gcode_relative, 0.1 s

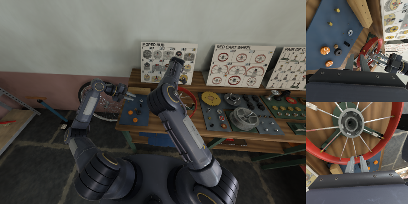R 543 -20 131, -17 24 -95, -98 4 19, 16. L 505 186 127, 24 -71 -66, 45 -52 72, 18. Base. Head 5 52. Camera 48 8 679, 61 5 -79, 9 -100 0

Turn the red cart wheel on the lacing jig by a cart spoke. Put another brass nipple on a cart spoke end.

T1 G91 G1 X10.8 Y-1.3 Z2.3 A0.1 B-2.6 C-6.2 S15.9
T2 G91 G1 X5.9 Y8.7 Z-2.5 A-1.4 B6.9 C3.3 S18.5
